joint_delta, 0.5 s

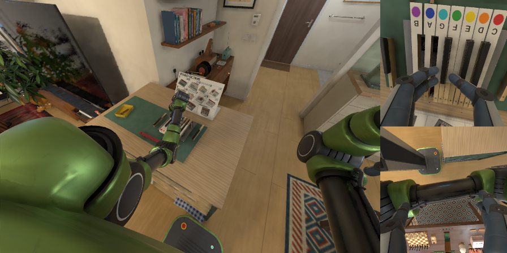R joints -3 76 130 -2 114 1, 270 -206 1447, 0 0 -100, 100 0 0, 126, tips 0 -75 146, 12 74 147, -12 74 147. L joints 18 36 75 -34 -98 -115, 636 457 975, 0 -9 -100, -4 100 -9, 18, tips 0 18 145, 12 -18 147, -12 -17 147. Torso joints 659. Base. Head 30 48. Camera 104 40 1663, 58 33 -75, 50 -87 0

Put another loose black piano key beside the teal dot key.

L578548446517548436501t500500500i500500500m500500500 B500500500
